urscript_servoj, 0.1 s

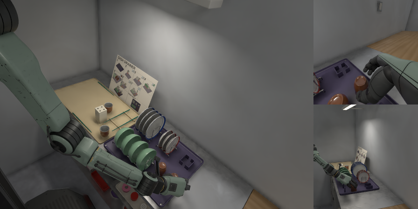R joints 56 19 54 49 -41 -16, 553 -414 873, 50 35 -79, 57 -82 0, 65, tips 20 14 149, 31 98 150, 8 99 150, -13 48 80. Torso joints 832. Base. Camera 60 -622 1729, 59 51 -63, 74 -65 16
servoj([0.9725, 0.3396, 0.9405, 0.8549, -0.7186, -0.2851])
rq_move(111)
set_thumb([0.020, 0.014, 0.149])
set_index([0.031, 0.098, 0.150])
set_middle([0.008, 0.099, 0.150])
set_ring([-0.013, 0.048, 0.080])
set_torso([0.832])
set_base([0.000, 0.000, 0.0000])

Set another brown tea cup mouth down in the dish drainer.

servoj([0.9950, 0.3128, 1.0558, 0.7970, -0.7979, -0.2115])
set_thumb([0.020, 0.015, 0.149])
set_middle([0.009, 0.098, 0.150])
set_base([0.000, 0.000, 0.0005])
